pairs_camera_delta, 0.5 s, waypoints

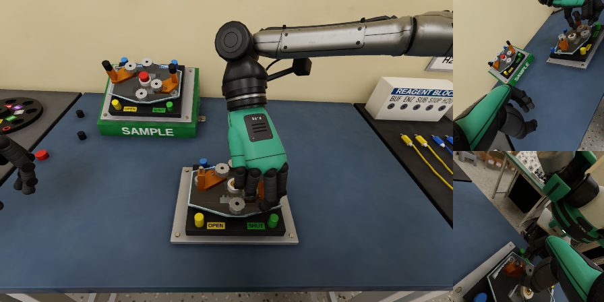R 55 63 375, -4 75 66, 30 64 -71, 32, tips 14 23 124, 24 70 126, 7 71 125, -10 40 66, -21 39 59. L -302 59 308, -6 73 68, -41 61 -68, 21, tips 15 -28 125, 24 -65 126, 6 -64 126, -10 -40 66, -22 -39 60. Base. Head -16 32. Camera 380, 6 -73 -69

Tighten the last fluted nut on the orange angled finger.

R: position x=-3 y=+0 z=+2 rotation rx=+0.5 ry=-0.3 rz=+0.4 grip=-10 thumb thumb_x=+1 thumb_y=+4 thumb_z=+0 index index_x=+0 index_y=-6 index_z=+0 middle middle_x=+0 middle_y=-5 middle_z=+0 ring ring_x=+0 ring_y=+0 ring_z=+0 little little_x=+0 little_y=+0 little_z=+0 | L: grip=+1 thumb thumb_x=+0 thumb_y=+1 thumb_z=+0 ring ring_x=+0 ring_y=+0 ring_z=-1 little little_x=+0 little_y=+0 little_z=+0 | base forward=+0 left=+0 turn_left=+0.0 | head pan=-0.2 tilt=-0.1
